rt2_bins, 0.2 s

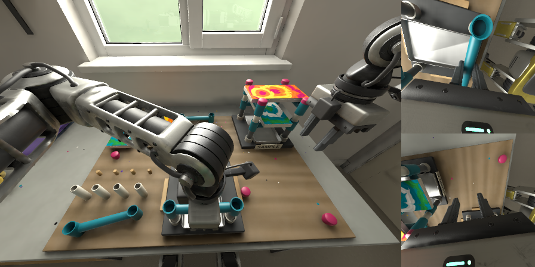R 344 -300 210, 0 0 -100, -99 -10 0, 42. L 218 -11 119, -1 -1 -100, -100 0 1, 20. Base. Head -2 45. Camera 121 -3 462, 71 -3 -71, -4 -100 0

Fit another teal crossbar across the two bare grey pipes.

0 128 128 128 128 128 128 158 127 128 128 128 128 128 157 128 128 128 128 128
